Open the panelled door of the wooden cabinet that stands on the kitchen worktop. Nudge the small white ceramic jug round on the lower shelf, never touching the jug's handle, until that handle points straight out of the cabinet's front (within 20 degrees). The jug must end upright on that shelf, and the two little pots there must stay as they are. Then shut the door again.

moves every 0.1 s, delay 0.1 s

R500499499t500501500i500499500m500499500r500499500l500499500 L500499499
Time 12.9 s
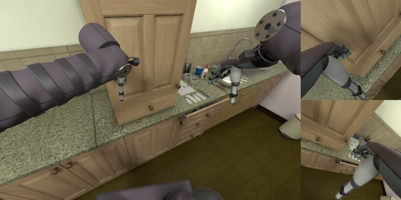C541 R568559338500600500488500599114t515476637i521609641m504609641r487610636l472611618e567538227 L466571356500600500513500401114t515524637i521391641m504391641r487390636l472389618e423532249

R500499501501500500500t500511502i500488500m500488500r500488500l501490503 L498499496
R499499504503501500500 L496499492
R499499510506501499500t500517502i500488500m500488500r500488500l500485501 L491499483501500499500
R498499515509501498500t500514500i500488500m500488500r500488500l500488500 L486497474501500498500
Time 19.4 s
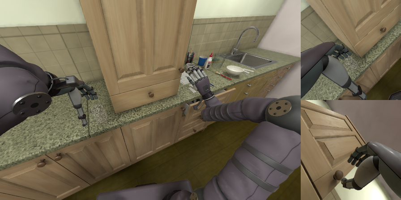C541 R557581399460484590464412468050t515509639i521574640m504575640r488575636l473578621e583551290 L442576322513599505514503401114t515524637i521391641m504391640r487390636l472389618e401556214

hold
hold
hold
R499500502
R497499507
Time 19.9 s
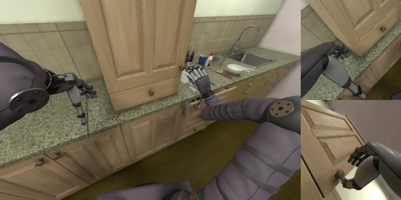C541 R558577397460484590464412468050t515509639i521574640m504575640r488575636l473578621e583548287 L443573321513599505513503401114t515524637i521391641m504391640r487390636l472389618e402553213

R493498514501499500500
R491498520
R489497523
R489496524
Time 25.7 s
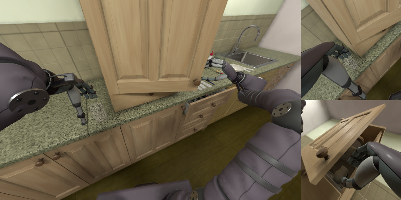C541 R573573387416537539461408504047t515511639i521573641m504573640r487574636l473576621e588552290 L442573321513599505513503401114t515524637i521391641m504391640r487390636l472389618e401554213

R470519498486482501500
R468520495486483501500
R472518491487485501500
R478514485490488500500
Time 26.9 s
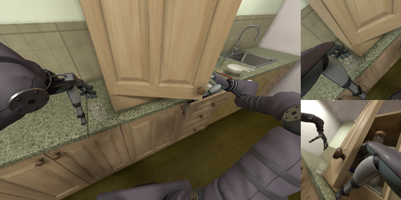C541 R558581360414550506451414512114t515475637i521610641m503609641r488610636l472608620e585546280 L442573321513599505513503401114t515524637i521391641m504391640r487390636l472389618e401554213

R486494439502498490500
R483493439502498490500
R480493441502498489500
R478493443501498489500
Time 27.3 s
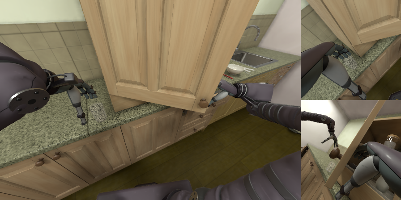C541 R553579338421561506439421509114t515475637i521609641m503609641r488610636l472607620e576539257 L443573321513599505513503401114t515524637i521391641m504391641r487390636l472389618e401553213

R476494447501499490500e469493446
R475495451501499490500
R475495455501499491500
R475495460501498491500
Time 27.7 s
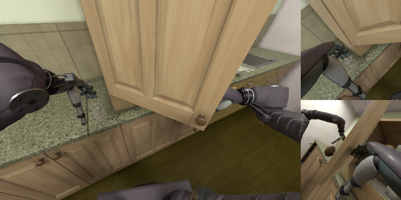C541 R546578323428569507431428507114t515475637i521609641m503609641r488610636l472607620e568537243 L443573321513599505513503401114t515524637i521391641m504391640r487390636l472389618e402554213

R476496464501498492500
R476496468501498493500
R478496472501499494500
R479496475501499495500
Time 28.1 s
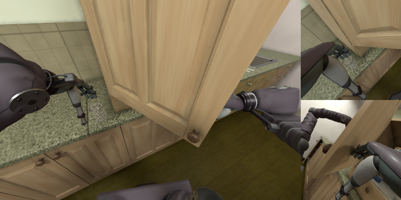C541 R538577310435576507424435505114t515475637i521609641m503609641r488610636l472607620e557539226 L443573321513599505513503401114t515524637i521391641m504391640r487390636l472389618e402554213

R480496478501499495500
R481497480501499495500
R482497483501499495500e493511475
R484498485501500496500e498512476
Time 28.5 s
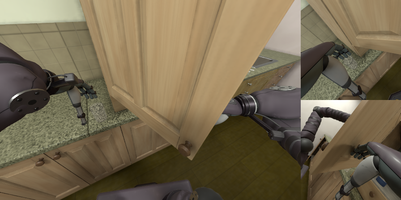C541 R532577303440579507421439504114t515475637i521609641m503609641r488610636l472607620e552542217 L443573321513599505513503401114t515524637i521391641m504391640r487390636l472389618e402554213

R486498487501500497500
R487498488500500497500
R488498490500499497500
R491499493
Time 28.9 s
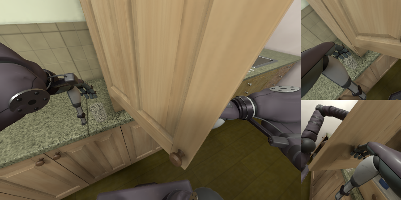C541 R527576299443582507418442503114t515475637i521609641m503609641r488610636l472607620e552545212 L443573321513599505513503401114t515524637i521391641m504391641r487390636l472389618e402554213

R495499495
hold
hold
hold
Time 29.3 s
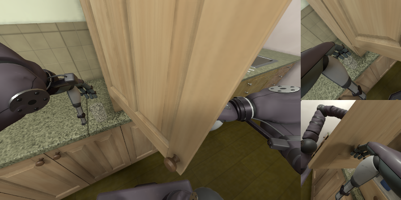C541 R526576298444582507418443502114t515475637i521609641m503609641r488610636l472607620e551546210 L443573321513599505513503401114t515524637i521391641m504391641r487390636l472389618e402554213

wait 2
R500500501
hold
R501501502
hold
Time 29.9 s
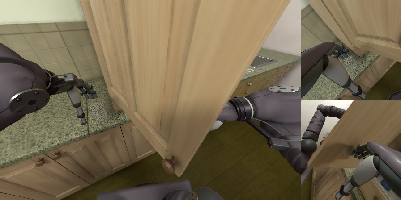C541 R526576298444582507418443502114t515475637i521609641m503609641r488610636l472607620e551546210 L443573321513599505513504401114t515524637i521391641m504391641r487390636l472389618e402554213

hold
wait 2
R503499503
R506499508501501500500
R509499517502503500500
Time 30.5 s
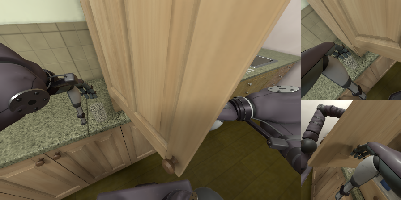C541 R526576298444582507418443502114t515475637i521609641m503609641r488610636l472607620e551546211 L443573321513599505513504401114t515524637i521391641m504391640r487390636l472389618e402554213

R511498527503505501500
R513497539504507502500
R514497549505509503500
R513496558506512504500
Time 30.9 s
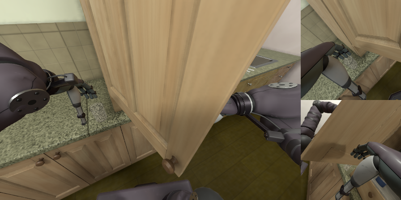C541 R530575308443581513419442505114t515475637i521609641m503609641r488610636l472607620e555542218 L443573321513599505513504401114t515524637i521391641m504391640r487390636l472389618e402554213

R511496564508514505500
R509495567508516505500
R509495569509517506500
R508495569508518506500
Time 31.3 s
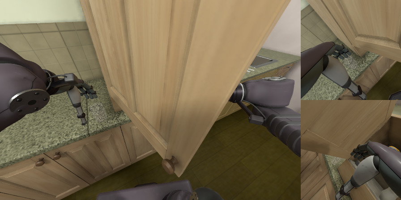C541 R533574327442577526423438512114t515475637i521609641m503609641r488610636l472607620e559540226 L443573321513599505513504401114t515524637i521391641m504391641r487390636l472389618e402554213

R508495569508518506500
R508494568508518506500
R508494568508518506500
R509494568507519506500
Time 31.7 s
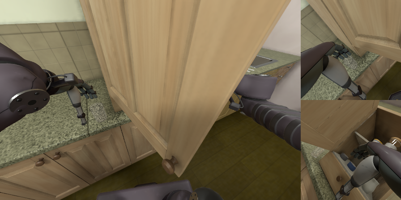C541 R536572351444570543430432521114t515475637i521609641m503609641r488610636l472607620e565538236 L443573321513599505513504401114t515524637i521391641m504391640r487390636l472389618e402554213

R509494568506519506500
R509494567506519505500
R508494564506518505500
R507494557505516504500
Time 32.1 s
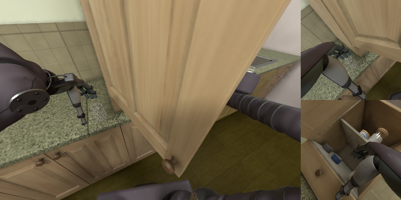C541 R540570377451563561441425530114t515475637i521609641m503609641r488610636l472607620e571537250 L443573321513599505513504401114t515524637i521391641m504391641r487390636l472389618e402554213

R505495548504514504500
R504496535503511503500
R503496524502508502500
R502497513
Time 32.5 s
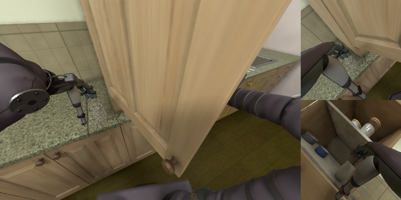C541 R542568392457559569449422535114t515475637i521609641m503609641r488610636l472607620e573538257 L443573321513599505513504401114t515524637i521391641m504391641r487390636l472389618e402554213

hold
hold
hold
hold
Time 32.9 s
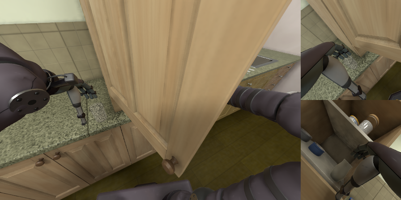C541 R543568395460558571451421536114t515475637i521609641m503609641r488610636l472607620e574538258 L443573321513599505513503401114t515524637i521391641m504391640r487390636l472389618e402554213

hold
hold
R500499498
hold
hold
R500499499
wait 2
R499498504501500500500
R497498509502500500500
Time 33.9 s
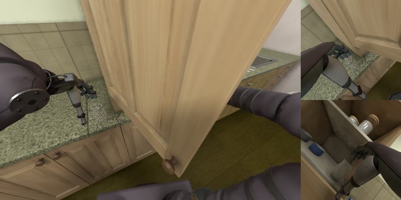C541 R543567395460558571451421536114t515475637i521609641m503609641r488610636l472607620e573538258 L443573321513599505513503401114t515524637i521391641m504391641r487390636l472389618e402554213

R494498518503499500500
R492498526504498500500
R489497535506498501500
R487497541507497501500
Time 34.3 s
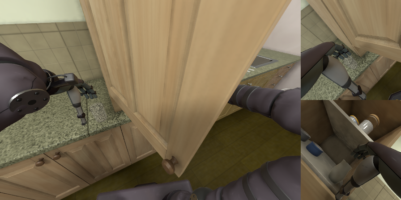C541 R541567400459556572450420534114t515475637i521609641m503609641r488610636l472607620e575538263 L443573321513599505513503401114t515524637i521391641m504391640r487390636l472389618e402554213

R487497541507498501500
R489498537506498501500
R491498528505499501500
R494498520504499500500
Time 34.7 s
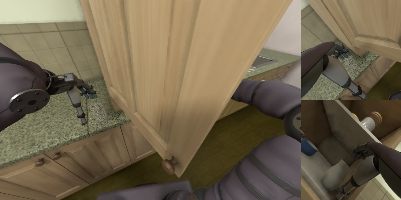C541 R537566414456550575450417526114t515475637i521609641m503609641r488610636l472607620e577542277 L443573321513599505513503401114t515524637i521391641m504391640r487390636l472389618e402554213

hold
hold
hold
R500499499
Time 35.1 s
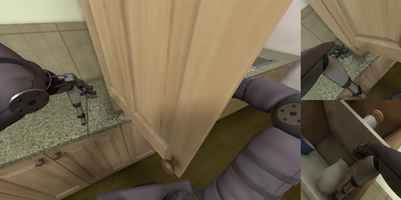C540 R535560422455548575450417522114t515475637i521609641m503609641r488610636l472607620e580539286 L444568323513599505515503401114t515524637i521391641m504391641r487390636l472389618e405549214

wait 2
R496500504500500501500
R491501510501500501500
R483502515
R477502516501499501500e501508519
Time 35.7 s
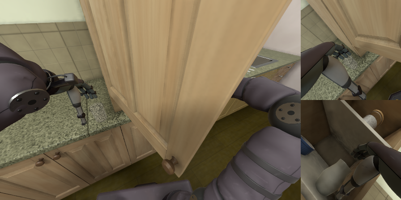C541 R534566420455547576450416523114t515475637i521609641m503609641r488610636l472607620e577544284 L443573321513599505513503401114t515524637i521391641m504391641r487390636l472389618e402554213

R473501509
R473500503501498501500
R472499497
R471499496501498500500
